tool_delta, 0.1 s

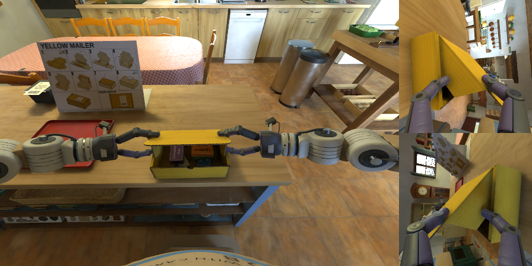R 78 354 281, -91 30 29, 32 95 4, 62, tips 0 -40 146, 0 39 147. L -138 354 275, 89 29 35, 31 -95 -2, 62, tips 0 40 146, 0 -39 147. Base. Head 0 48. Camera 482, 0 75 67, 100 0 0

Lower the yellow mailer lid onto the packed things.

R499502501501499499497t500502499i500498500 L499498501499499501498t500499501i500500500 B500500500
